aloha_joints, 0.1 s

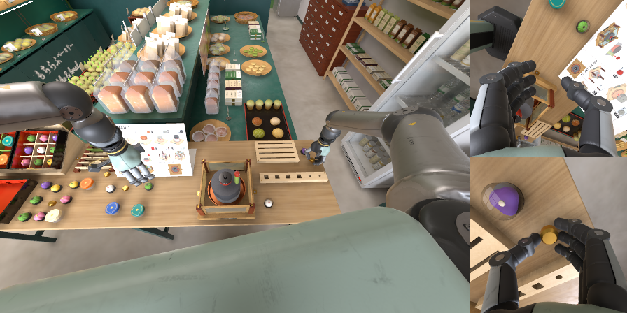R joints 75 49 -125 53 -47 15 -127, 519 -551 37, -3 -3 -100, -64 -77 4, 24, tips 0 -21 144, 23 17 145, 0 22 147, -23 16 145. L joints 114 51 -122 120 -71 7 -4, 454 264 293, -1 0 -100, 94 34 -1, 38, tips 0 28 145, 23 -27 146, 0 -27 146, -23 -27 146. Torso joints 932. Base. Camera 126 -16 806, 54 -10 -84, -19 -98 0
[1.996, 0.889, -2.134, 2.091, -1.244, 0.127, -0.075, 0.30, 0.000, 0.028, 0.145, 0.023, -0.027, 0.146, 0.000, -0.027, 0.146, -0.023, -0.027, 0.146, 1.309, 0.861, -2.176, 0.925, -0.826, 0.270, -2.218, 0.19, 0.000, -0.021, 0.144, 0.023, 0.017, 0.145, 0.000, 0.022, 0.147, -0.023, 0.016, 0.145, 0.932, 0.000, 0.000, 0.000]

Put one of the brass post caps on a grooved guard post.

[1.964, 0.925, -2.207, 2.000, -1.187, 0.091, -0.204, 0.32, 0.000, 0.030, 0.145, 0.023, -0.029, 0.146, 0.000, -0.029, 0.146, -0.023, -0.028, 0.146, 1.404, 0.921, -2.154, 1.118, -0.904, 0.172, -2.158, 0.08, 0.000, -0.018, 0.144, 0.023, 0.017, 0.146, 0.000, 0.015, 0.146, -0.023, 0.017, 0.146, 0.931, 0.000, 0.000, 0.000]
